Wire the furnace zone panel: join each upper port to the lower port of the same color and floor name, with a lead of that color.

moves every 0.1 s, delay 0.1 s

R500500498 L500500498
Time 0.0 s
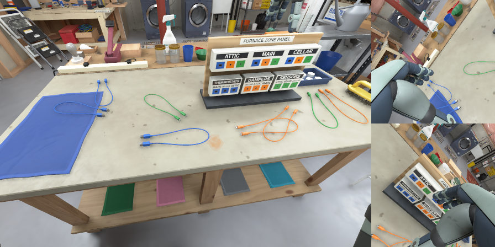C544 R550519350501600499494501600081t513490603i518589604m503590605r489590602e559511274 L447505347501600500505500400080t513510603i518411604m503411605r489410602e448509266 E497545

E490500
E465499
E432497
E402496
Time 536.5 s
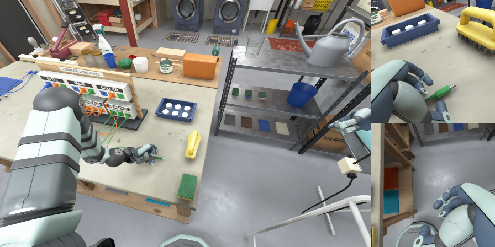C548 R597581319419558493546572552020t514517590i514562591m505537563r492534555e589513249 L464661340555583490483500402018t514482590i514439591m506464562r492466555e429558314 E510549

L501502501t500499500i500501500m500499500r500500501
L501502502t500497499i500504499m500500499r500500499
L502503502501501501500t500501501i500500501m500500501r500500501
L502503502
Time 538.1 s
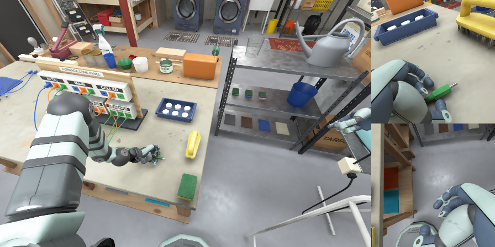C548 R597581319419558493546572552020t514517590i514562591m505537563r492534555e589513249 L466668343553584490482500402015t514480591i514441592m506464563r492466556e431564315 E510549

Lt500498500i500502500
Lt500495500i500505500
hold
Li501505501
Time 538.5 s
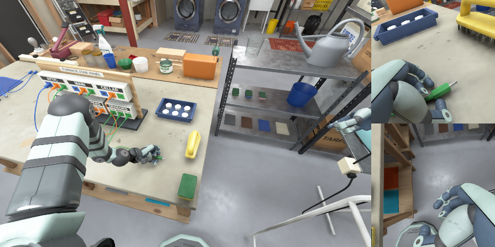C548 R597581320419558493546572552020t514517590i514562591m505537563r492534555e589513250 L466668344553584490482500402013t515479591i514443591m506464563r492466556e431564315 E510549

Li501505501
Lt500498500i501505500
Lt499497500i500505500
Li500505500
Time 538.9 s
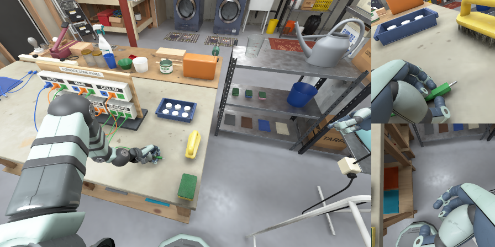C548 R597581320419558493546572552020t514517590i514562591m505537563r492534555e589513250 L466668344553584490482500402006t515476591i515449592m506464563r492466556e431564315 E510549

Lt499500500i500505500
Lt500497498i501503498m500500499r500500499
Lt500492497i501507496m500500497r500500497
Lt501489495i502510494
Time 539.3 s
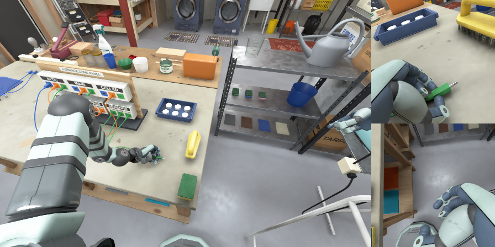C548 R597581320419558493546572552020t514517590i514562591m505537563r492534555e589513250 L466668344553584490482500402004t515475591i515453592m506464562r492466556e431564315 E510549

Lm500500497
Lt501490496m500500497r500500498
Lt500493497i501506497r500500498
Lt500492497i501507497m500500497r500500498
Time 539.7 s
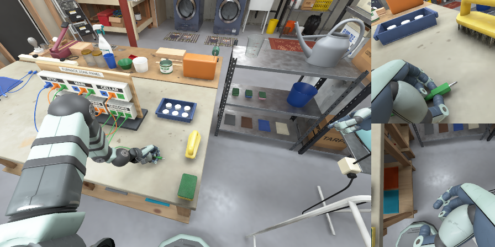C548 R597581320419558493546572552020t514517590i514562591m505537563r492534555e589513250 L466668344553584490482500402002t515473590i516454591m506463559r492466553e431564315 E510549

Lt501491497i502508496r500500498
Lt501490496i502509495m500500497r500500498
Lr500500498
Lt501490496m500500498r500499498
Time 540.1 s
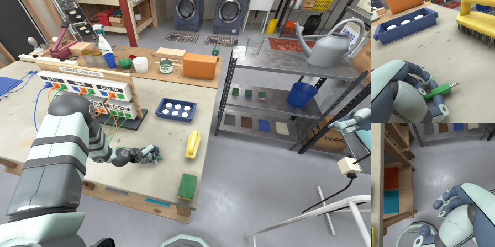C548 R597581320419558493546572552020t514517590i514562591m505537563r492534555e589513250 L466668344553584490482500402002t515473590i519453592m506463555r492466550e431564315 E510549

Lm500499498
L500498499
L500496499r500499499
L500494499t501492496i497507496e503495500
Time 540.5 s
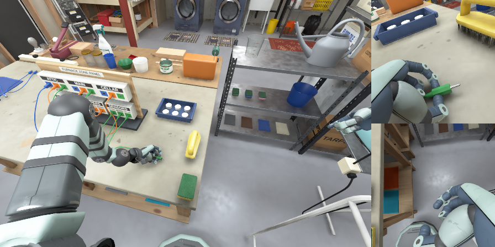C548 R597581320419558493546572552020t514517590i514562591m505537563r492534555e589513250 L466668343553584490482500402002t514473590i520454592m506463553r492465548e431564315 E510549

L499493499t501495498i496504498e503495500
L499493499i497505498r499499499e502496500
L500494499
L500494499m500500501
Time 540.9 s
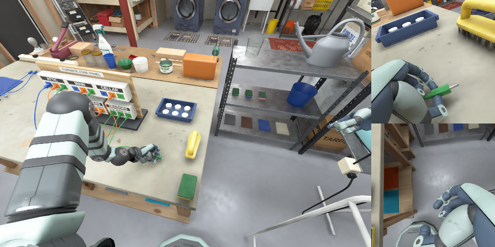C548 R597581319419558493546572552020t514517590i514562591m505537563r492534555e589513249 L466666343553584490482500402003t514473590i516453592m506462553r492464547e432562315 E510549

L499494499
L499494499
L500494499
L500493499
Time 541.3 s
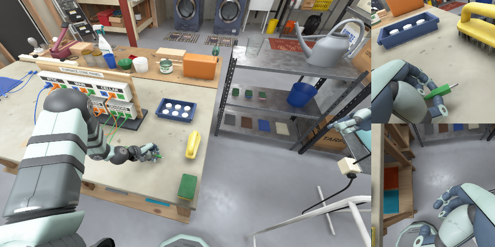C548 R597581319419558493546572552020t514517590i514562591m505537563r492534555e589513250 L466663343553584490482500402003t514473590i515453592m506462553r491464547e432560315 E510549

L500494499
L499496499
hold
hold
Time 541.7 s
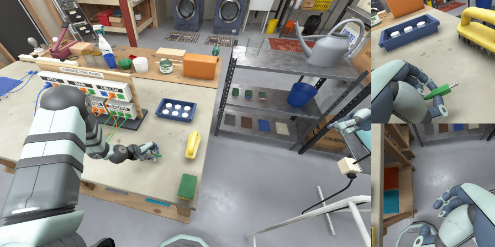C548 R597581319419558493546572552020t514517590i514562591m505537563r492534555e589513250 L466661343553584490482500402003t514473590i515453592m506462553r491464547e432558314 E510549

L500500499
L500499499
L500493499
L499487500500499500500
L497480502501498500500
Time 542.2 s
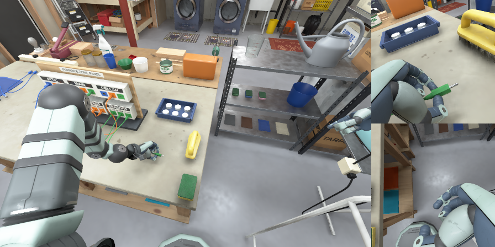C548 R597581319419558493546572552020t514517590i514562591m505537563r492534555e589513249 L466659343553584490482500402003t514473590i515453592m506462553r491464547e432556314 E510549

L495476505501496501500
L491475510502492501500
L488477515503488502500
L485482518504485503500
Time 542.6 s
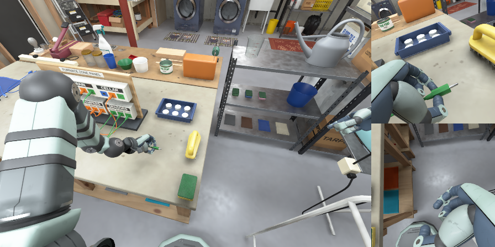C548 R597581319419558493546572552020t514517590i514562591m505537563r492534555e589513250 L463649347553585497491502400003t514473590i515453592m506462553r491464547e432547311 E510549

L484486521504484503500
L483488522504483503500
L483487522505482503500
L483487519505483503500
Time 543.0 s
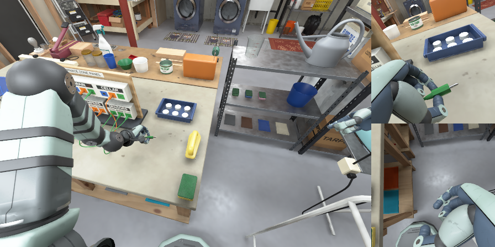C548 R597581320419558493546572552020t514517590i514562591m505537563r492534555e589513250 L455643358547587515517508402003t514473590i515453592m506462553r491464547e435540308 E510549

L482488516504483504500
L482488513504483504500
L481488510504483503500t501494498i501506497r500500501
L481488508504483503500
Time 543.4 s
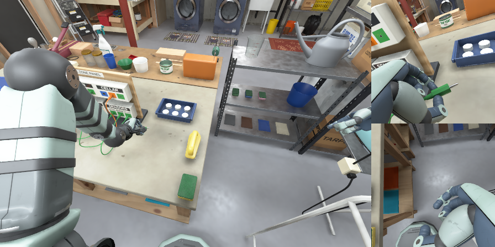C548 R597581319419558493546572552020t514517590i514562591m505537563r492534555e589513250 L447638365537588531541515410003t514473590i515453592m506462553r491464547e440535306 E510549

L480488508504482503500
L481488508505482504500
L481488508505483504500t501493497i501507496
L481488508504483503500t501492497i501508496m500500499r500500499
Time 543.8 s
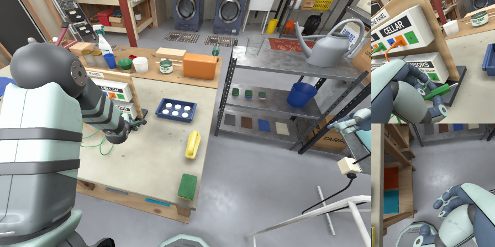C548 R597581319419558493546572552020t514517590i514562591m505537563r492534555e589513250 L439633370522587545562523425003t514473591i515453592m506462553r491464548e445532305 E510549

L480488507504482503500t501494498i501505497
L480488504504482504500
L480488501504483504500i501506497
L479488498505483503500
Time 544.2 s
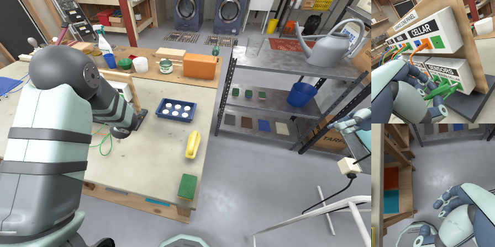C548 R597581319419558493546572552020t514517590i514562591m505537563r492534555e589513250 L430628372505585553578530445003t514473591i515453592m506462553r491464547e450533306 E510549

L478488496505482503500i501505497m500500501r500500501
L478488495504482504500
L479488495504483504500
L482489498504484503500
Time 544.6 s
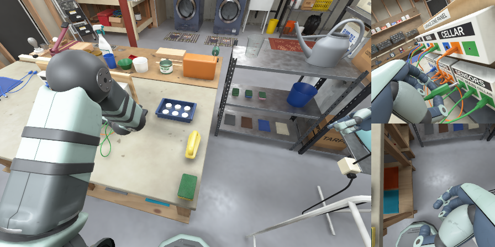C548 R597581319419558493546572552020t514517590i514562591m505537563r492534555e589513250 L420623371486581557588537470003t514473591i515453592m506462553r491464547e454536307 E510549

L485491503504486502500
L491493511503490502500
L496495518501493502500
L500497522501496501500
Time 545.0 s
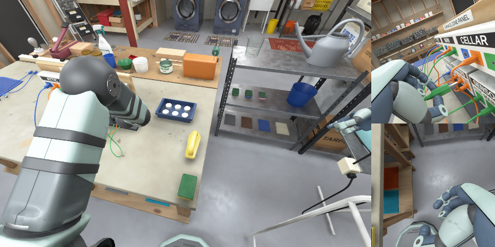C548 R597581319419558493546572552020t514517590i514562591m505537563r492534555e589513250 L414619374472577557591541489003t514473591i515453592m506462553r491464548e457539309 E510549

L503499522
L503499515
L502499508
hold
